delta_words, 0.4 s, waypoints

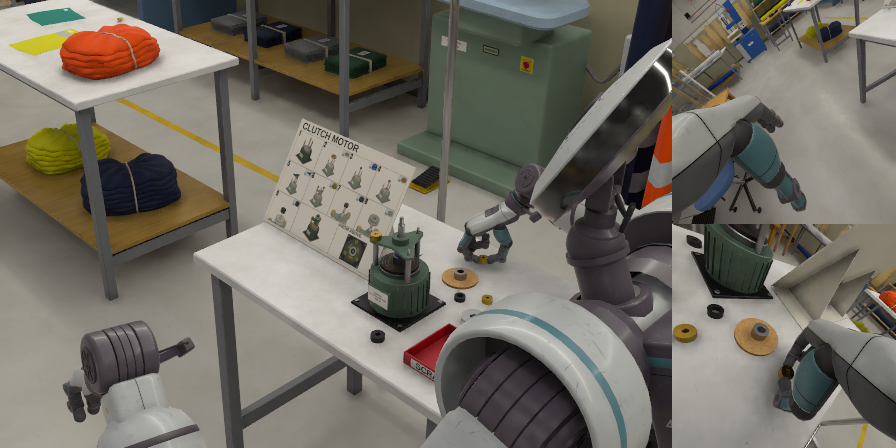R 368 1157 1836, 1 100 -1, -98 1 20, 8, tips 24 37 133, 27 75 135, 9 56 78. L -349 923 983, 0 100 0, 69 0 -73, 119, tips 21 13 152, 30 -130 154, 6 -130 154. Base. Camera 1924, 0 49 87, 100 0 0

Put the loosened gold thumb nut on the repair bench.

R down 11 near 1 tipaway 0 close 8t502511495i502488494m500500500 L right 0 B500500500
